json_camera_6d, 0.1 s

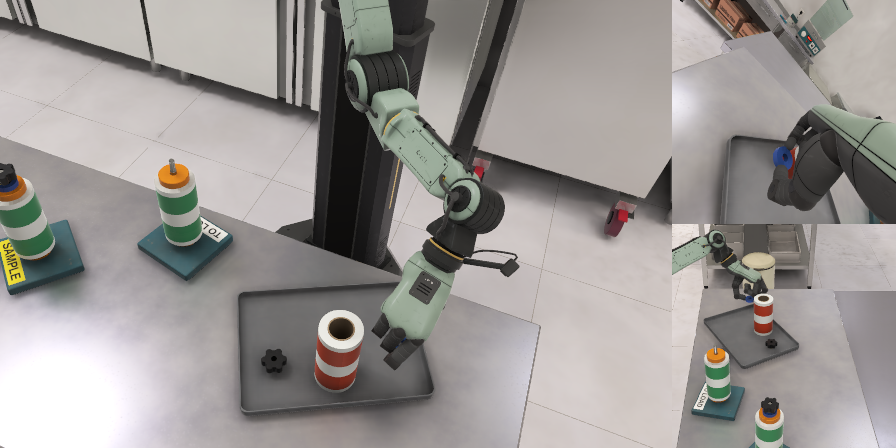R 100 196 966, -27 61 75, -47 59 -65, 17, tips 23 31 129, 23 80 131, 8 54 78, -14 51 69. Camera 917, 7 -68 -73
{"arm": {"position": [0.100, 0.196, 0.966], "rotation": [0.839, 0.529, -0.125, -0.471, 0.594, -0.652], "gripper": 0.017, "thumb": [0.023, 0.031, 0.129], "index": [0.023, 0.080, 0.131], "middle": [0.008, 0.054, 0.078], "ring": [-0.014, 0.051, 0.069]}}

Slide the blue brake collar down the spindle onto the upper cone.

{"arm": {"position": [0.101, 0.183, 0.952], "rotation": [0.839, 0.530, -0.122, -0.470, 0.595, -0.652], "gripper": 0.002, "thumb": [0.023, 0.033, 0.128], "index": [0.024, 0.076, 0.130], "middle": [0.008, 0.054, 0.078], "ring": [-0.014, 0.051, 0.069]}}
